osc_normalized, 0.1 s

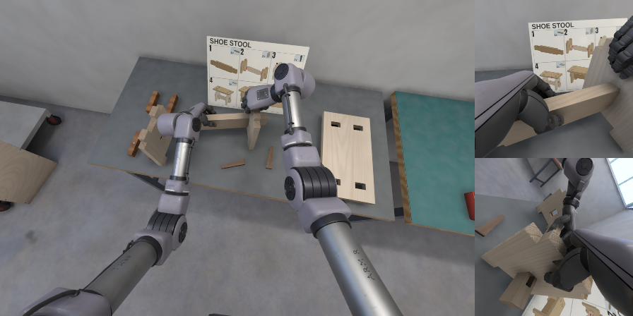R 672 -3 187, 32 15 -94, -24 97 7, 18, tips 15 28 124, 22 61 126, 5 62 125, -12 62 122, -31 61 109. L 642 154 130, 11 -53 -84, -99 -17 -2, 22, tips 15 -27 124, 22 -64 125, 5 -64 125, -12 -63 122, -32 -64 109. Base. Camera 215 6 831, 36 4 -93, 11 -99 0

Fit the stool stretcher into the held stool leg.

[0.003, -0.016, -0.020, 0.021, 0.003, 0.000, 0.93, 0.000, 0.000, 0.000, 0.000, 0.000, 0.000, 0.000, 0.000, 0.000, 0.000, 0.000, 0.000, 0.000, 0.000, 0.000, 0.003, -0.008, -0.010, 0.007, 0.001, 0.000, 0.85, 0.000, 0.000, 0.000, 0.000, 0.000, 0.000, 0.000, 0.000, 0.000, 0.000, 0.000, 0.000, 0.000, 0.000, 0.000, 0.000, 0.000, 0.000]
